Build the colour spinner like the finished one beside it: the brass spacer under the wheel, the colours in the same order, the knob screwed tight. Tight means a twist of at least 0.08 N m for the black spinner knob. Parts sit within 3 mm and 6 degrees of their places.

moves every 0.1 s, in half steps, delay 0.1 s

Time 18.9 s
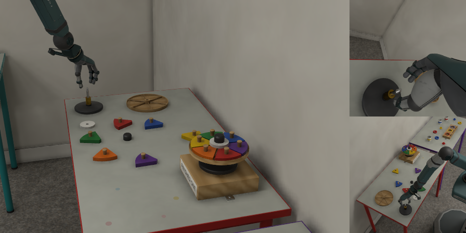C524 R408659691500600500558500582048t515514624i523580626m506575624e367531628

Rt500477498i493522497m500474460
Rt500483497i494515496m501484462
Rm501494481
Rm501498493
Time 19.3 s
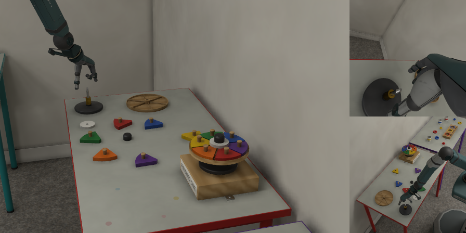C524 R408659691500600500558500582069t515490624i516603624m506544580e367531628

Rm500500496
hold
R507502501t500515501i500485500
R521504504500504500500t500517499i500481496
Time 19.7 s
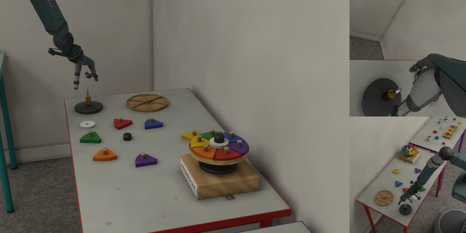C524 R408659691500600500558500582071t515488623i515605623m506544575e367531628

R537506509500506500500t500515497i500483492
R554508514500508500500t500510491i501487484
R571512517500508500500t501511484i500495492
R586516518500510500500t500508488i500496493
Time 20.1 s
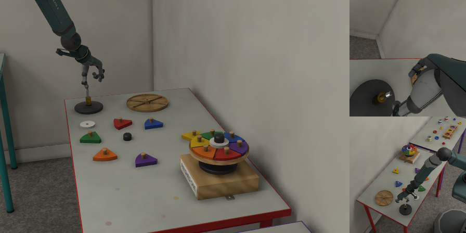C524 R417660693500600500561500579039t516509618i516580612m506544574e371534628

R596518520500512500500t500505492i500499497
R602520523501512499500t499501500i500498499
R602522523501510499500t500501499i500500499
R602524523501510499500
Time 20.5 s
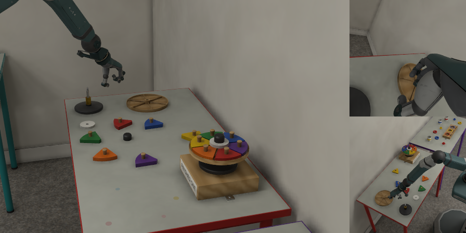C524 R437665698500600500567500574031t516515609i516578609m506544574e380545630

R603526521501510499500t500500498
R600530521501508499500
R590534520501508499500
R576536517501506499500
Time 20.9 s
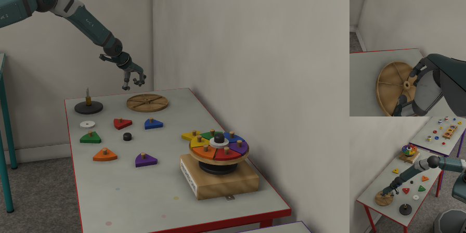C524 R458671703499600500572501569031t516515607i516579608m506544574e388562631

R559538511501504499500
R538536507
R520530503
R507514501501500499500
